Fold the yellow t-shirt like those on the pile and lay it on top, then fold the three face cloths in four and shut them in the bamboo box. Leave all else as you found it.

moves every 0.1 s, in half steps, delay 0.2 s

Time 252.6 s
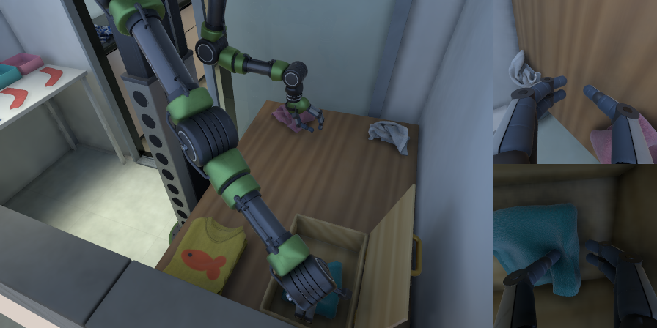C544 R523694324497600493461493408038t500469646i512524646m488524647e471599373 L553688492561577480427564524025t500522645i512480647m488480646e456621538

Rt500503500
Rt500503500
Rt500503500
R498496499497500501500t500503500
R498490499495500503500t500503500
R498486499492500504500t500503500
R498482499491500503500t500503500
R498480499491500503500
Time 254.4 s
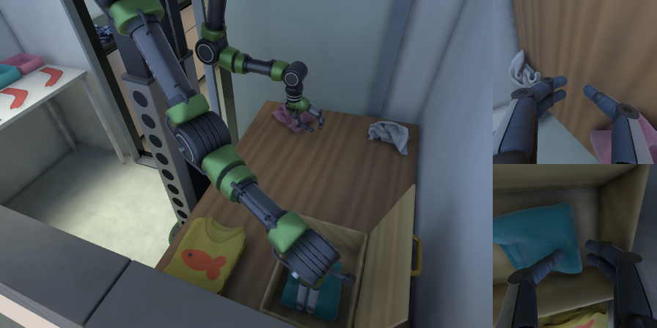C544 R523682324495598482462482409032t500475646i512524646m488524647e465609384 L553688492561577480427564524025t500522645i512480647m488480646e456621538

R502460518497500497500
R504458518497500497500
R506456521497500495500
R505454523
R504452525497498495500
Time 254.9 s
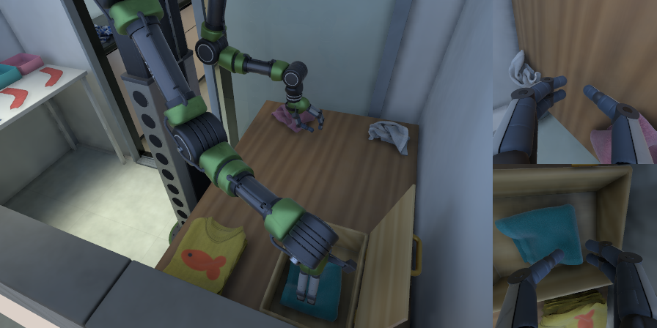C544 R524674327498598481461481410032t500475646i512524646m488524647e463612388 L553688492561577480427564524025t500522645i512480647m488480646e456621538

R504450525
R504452525497500497500
R504464518499500497500
hold
hold
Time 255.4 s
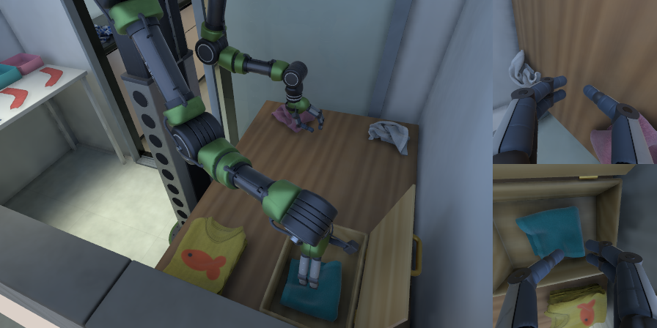C544 R525665331500598479461481410032t500475646i512524646m488524647e461615392 L553688492561577480427564524025t500522645i512480647m488480646e456621538

hold
hold
R498494512495492496500 L506500500499498502500t500501500i500499500m500499500
R497488522492484493500 L515498499499494504500
R497482533489478490500 L525498496498490506500
R498478537487476487500 L531496496497488508500
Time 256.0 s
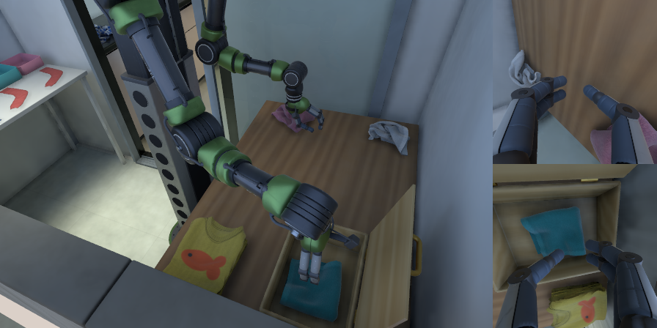C544 R525664332502598478462480409032t500475646i512524646m488524647e460616394 L554688492561577480427564524025t500522645i512479647m488479646e457622537

R499478540487474487500 L536496493497486509500
R499478542487474487500 L538496494497486509500
R498478544487472489500 L541496493499484510500
R499480546489472490500 L543496491499482510500
R500484549488472492500 L545494492498482512500
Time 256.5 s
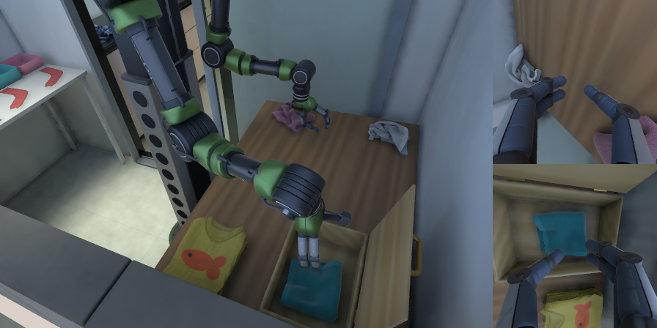C544 R525659339513595472476475406032t500475646i512524646m488524647e455620401 L560687491558580484422560517027t500522645i512479647m488479646e464624532

R500488549490472492500 L547496493498482512500
R500496551490472492500 L549494491496482511500
R502500551492472493500 L551494492496480511500
R502506551492472493500 L552494490496480511500
R502510551493472496500 L550494489497480514500
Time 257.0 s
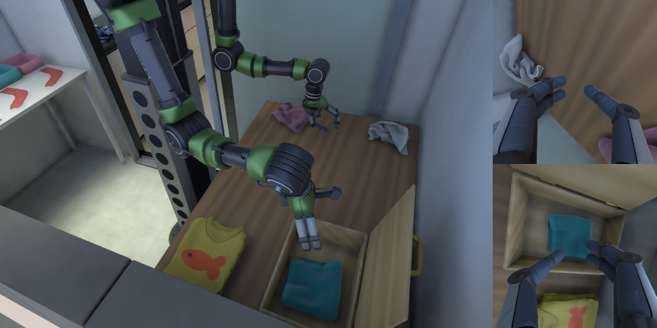C544 R526656348524592468492469405032t500475646i512524646m488524647e450623408 L569686489553584489416554506027t500522645i512479647m488479646e475626527

R503512554493472496500 L552494490497480514500
R503514554492472497500 L551494492497480514500
R502514556492472497500 L549494491498480512500
R500516555492472499500 L549494491496480511500
R500516555492472499500 L547494491496482511500
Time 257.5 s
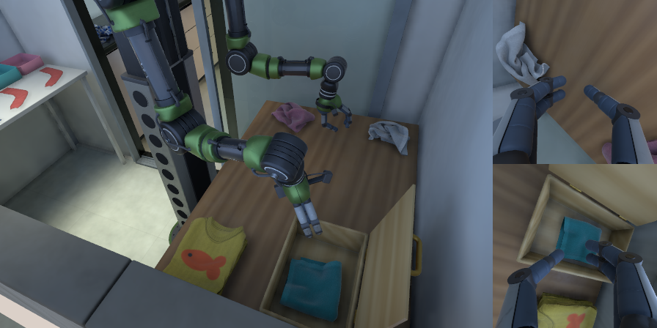C544 R527658358533589469509464407032t500475646i512524646m488524647e446625414 L578685488547588494412547494027t500522645i512479647m488479646e488626522

R498516556492470499500 L547494493496482511500
R498516556492470499500 L545494492498482512500
R498516556491470501500t500501500 L542494493498484512500
R498516556491470501500i500499500m500499500 L538494494499484510500
R495516558489468502500 L535496495497486508500
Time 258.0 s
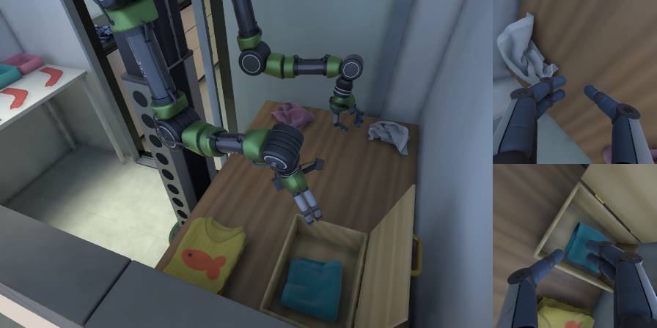C544 R527661369539587471526459413032t500475646i512524646m488524647e441626419 L588684486540591498410539482027t500522645i512479647m488479646e501625518

R495516558489468502500 L531496496497486508500
R493516557488466504500 L527496494497488508500
R493516557488466504500 L520498496
R492514556488466504500
R490516556488466504500 L504500499
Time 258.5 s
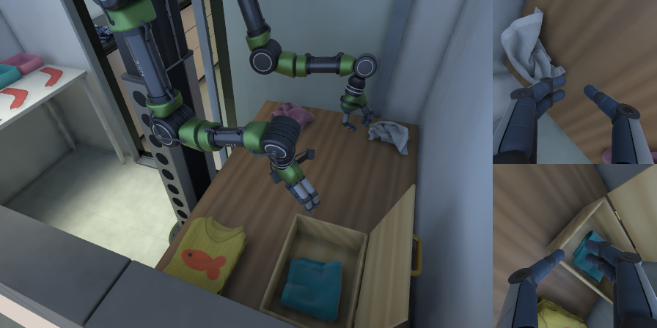C544 R527664380543586473544454423030t500476645i512523646m488523646e437626423 L594683485535594500410534473027t500522645i512479647m488479646e509623515

R489516558488466504500
R489514558486464504500
R488514555485464506500
R488514553485464506500
R488516553485462508500t500501500
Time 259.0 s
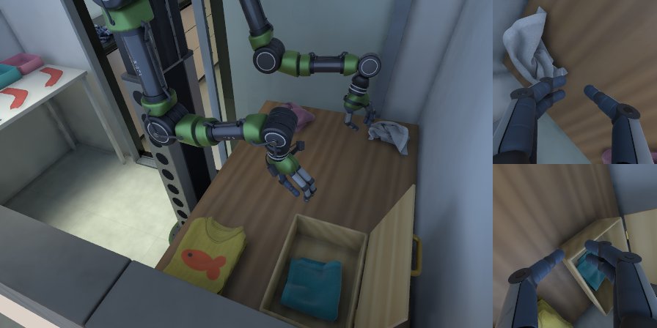C544 R525666391547585476562449440030t500476645i512523646m488523646e431627426 L595683485534594501410533472027t500522645i512479647m488479646e510623515

R487514552483462507500
R487514552483462507500
R485512552483462507500
R487512552483460507500
R487512551481460506500
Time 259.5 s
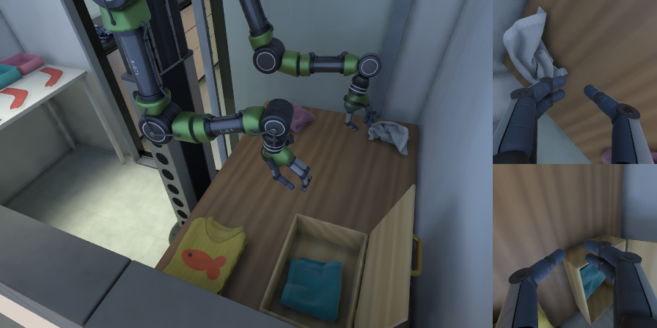C544 R524669400548585478575447460029t500477645i512523646m488523646e428627427 L595683485534594501410533472027t500522645i512479647m488479646e510623515

R486512548480458508500
R486512548480458508500i500499500m500499500
R486510548480458508500
R486510548478458508500
R487508544478460508500
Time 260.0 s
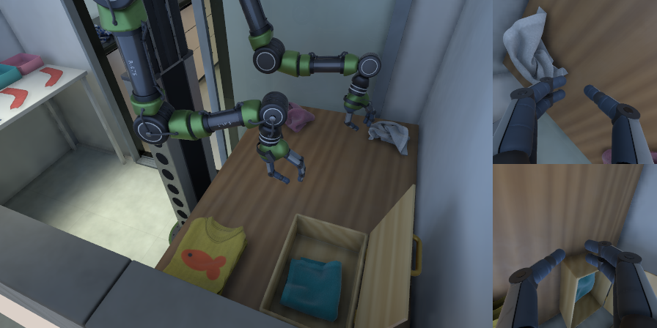C544 R521671410550585481585448491029t500477645i512523646m488523646e423626427 L595683485534594501410533472027t500522645i512479647m488479646e510623515

R489506532485470506500
R494504519491482503500
hold
hold
hold
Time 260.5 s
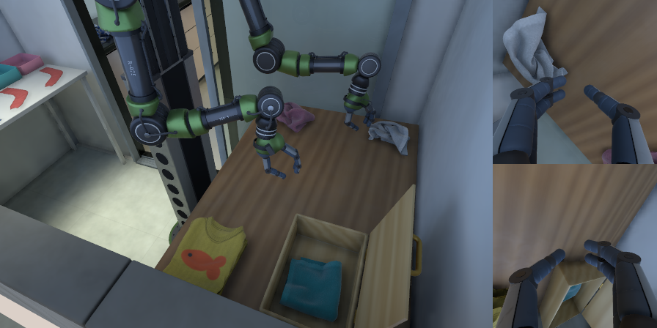C544 R519672417550585483586452515028t500477645i512522646m488522646e421626426 L595683485534594501410533472027t500522645i512479647m488479646e510623515

hold
L501502504499514496500t500502500i500498500m500498500
L504502508499528491500t500504500i500496500m500496500
L506502513498540487500
L508502513499544485500t500504500i500496500m500496500
L508502513499546485500
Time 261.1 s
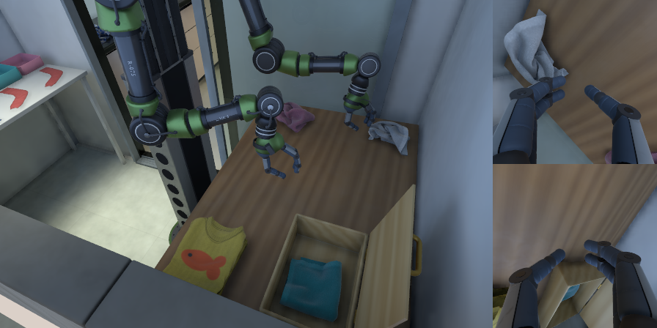C544 R519672417550585482586452516028t500477645i512522646m488522646e421626426 L596683485536593497409535479031t500525645i512477647m488476646e509623516

L509502511499548485500t500503500i500497500m500497500
L509502511499548485500
L509504511499548485500t500503500i500497500m500497500
L511504512499548485500
L511504512499546485500t500503500i500496500m500496500
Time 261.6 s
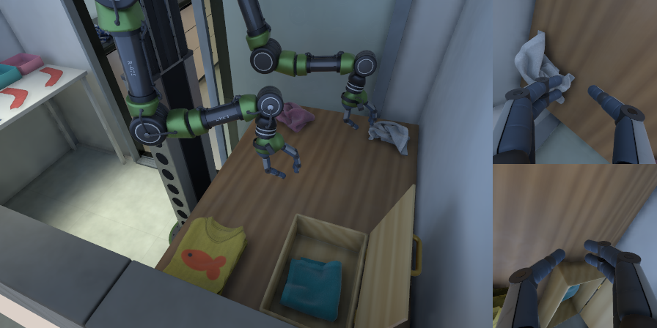C544 R519672417550585482586452516028t500477645i512522646m488522646e421626426 L598683487543589484410544507040t500529645i512472647m488472646e506624517

L511502510499546485500
L512502508499546485500t500503500i500496500m500497500
L510504508499548485500m500498500
L510504508497548484500t500504500i500497500m500497500
L510504508497548484500t500503500
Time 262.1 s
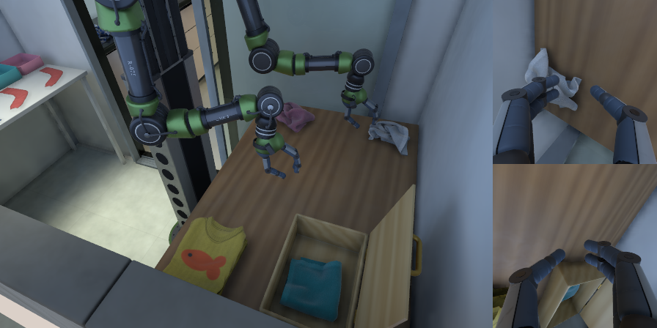C544 R519672417550585482586452516028t500477645i512522646m488522646e421626426 L600683489544584469422553533048t500533645i512468647m488468646e505624519

L511504506499548485500t500503500i500497500m500496500
L513504506499546485500t500502500
L513506504499546485500t500503500i500496500m500496500
L513506504499546485500
L511506504498544487500
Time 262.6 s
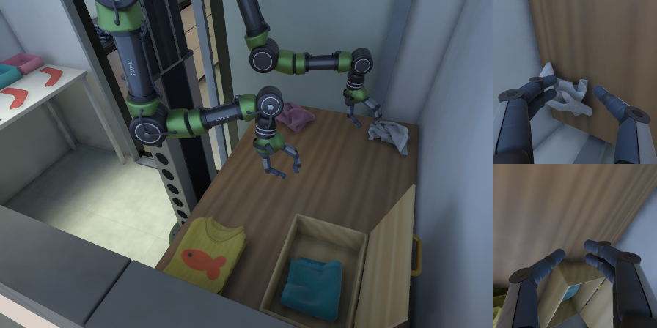C544 R519672417550585482586452516028t500477645i512522646m488522646e421626426 L603684489540580454441560554055t500537645i512464647m488464646e506624520

L511508504499534489500
L512514502
L512522502
L513530500
L513534500
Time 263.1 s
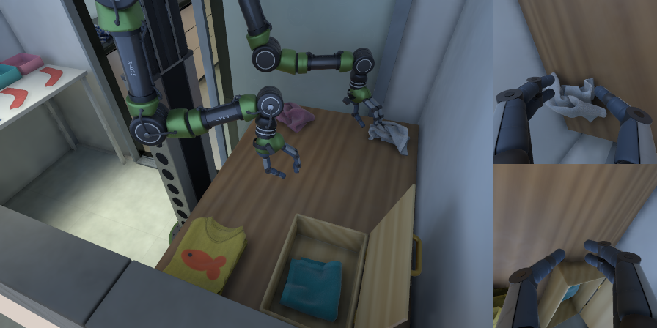C544 R519672417550585482586452516028t500477645i512522646m488522646e421626426 L605685490534577445460564565060t500539645i512462647m488462646e509623520

L513534498
L511532498
L512526496
L513518494
L511512493
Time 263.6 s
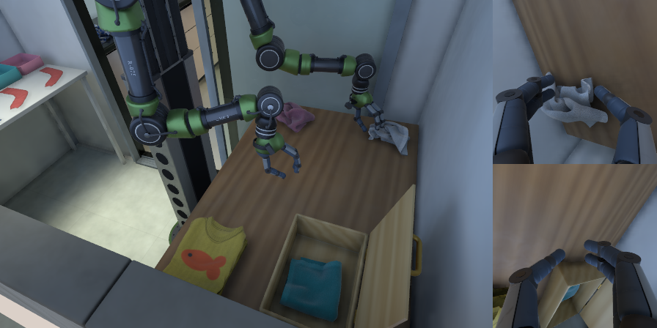C544 R519672417550585482586452516028t500477645i512522646m488522646e421626426 L608691489534576445460564565060t500539645i512462647m488462646e512622520

L511508491
L510506491
L510504489
L509502486
L509502486
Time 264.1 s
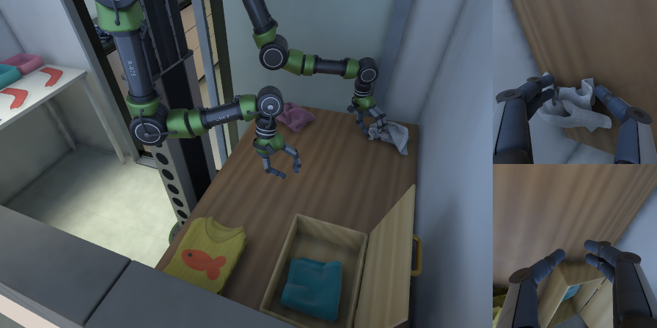C544 R519672417550585482586452516028t500477645i512522646m488522646e421626426 L610693488534576445460564565060t500539645i512462647m488462646e515621519

L508502484
L508502484
L508502482
hold
hold
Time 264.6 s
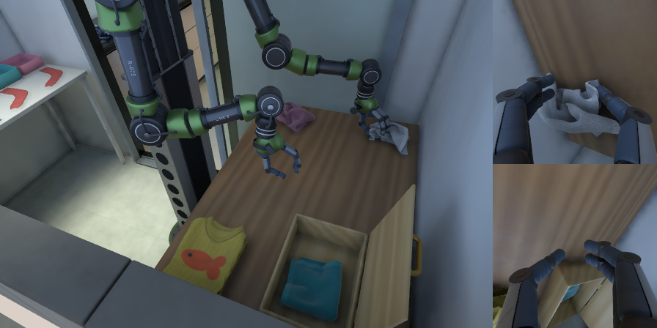C544 R519672417550585482586452516028t500477645i512522646m488522646e421626426 L612693485534577445460564565060t500539645i512462647m488462646e518620518

hold
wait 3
L501502498
L502502494
L503502492
L503502492
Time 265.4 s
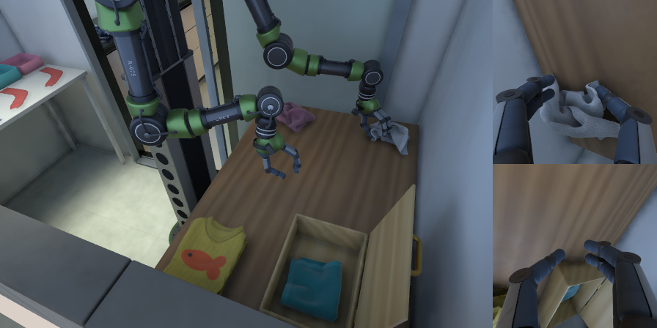C544 R519672417550585482586452516028t500477645i512522646m488522646e421626426 L613694484534577445460564565060t500539645i512462647m488462646e519620517

L502502494
L501502496
L501504496
hold
L501504498
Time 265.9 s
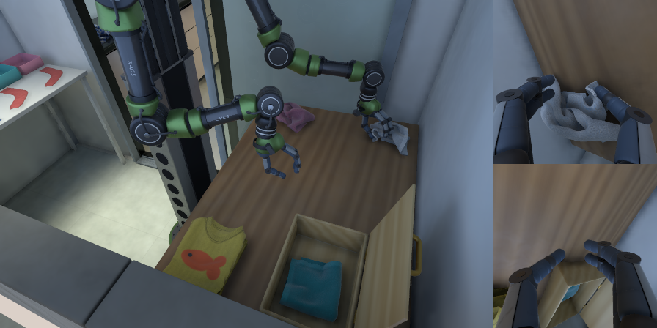C544 R519672417550585482586452516028t500477645i512522646m488522646e421626426 L614694482534577445460564565060t500539645i512462647m488462646e520619517

hold
L498504499t500501500
L496504499
L494504498
L491502497
L487502496
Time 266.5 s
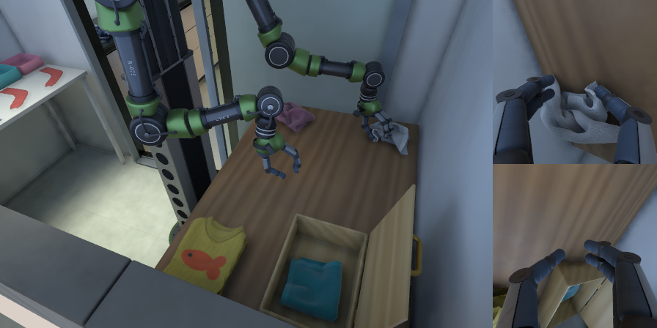C544 R519672417550585482586452516028t500477645i512522646m488522646e421626426 L614694482534577445460564565059t500538645i512462647m488462646e520619517

L483502494t500502500
L481502494
L479502493
L477502492t500503501
L475502492
